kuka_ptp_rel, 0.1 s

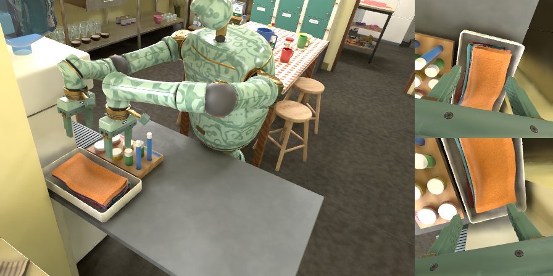R joints 90 6 -52 61 112 -141 -13, 634 -72 205, 6 3 -100, 93 35 7, 70. L joints 120 20 -107 84 -106 97 -38, 573 94 207, 7 3 -100, 93 36 8, 70. Torso joints 230. Base. Camera 878 813 816, -56 -59 -58, -77 62 11

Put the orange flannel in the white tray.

R: PTP_REL {A1 0.04, A2 0.03, A3 -0.11, A4 0.20, A5 0.17, A6 -0.08, A7 0.26}
L: PTP_REL {A1 0.06, A2 0.17, A3 0.03, A4 0.26, A5 -0.02, A6 -0.03, A7 0.11}
SET_base({forward -1.6, left 0.3, turn_left 0.20})
